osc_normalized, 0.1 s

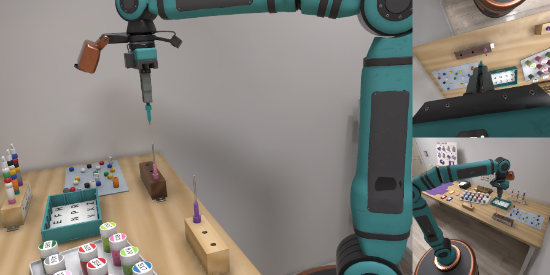R 365 -442 257, 0 1 -100, 32 95 1, 7. Base. Camera 796 363 379, -58 -77 -25, -79 62 -6

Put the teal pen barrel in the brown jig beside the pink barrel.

[-0.012, -0.049, -0.128, 0.000, 0.000, 0.000, 0.99, 0.000, 0.000, 0.000]
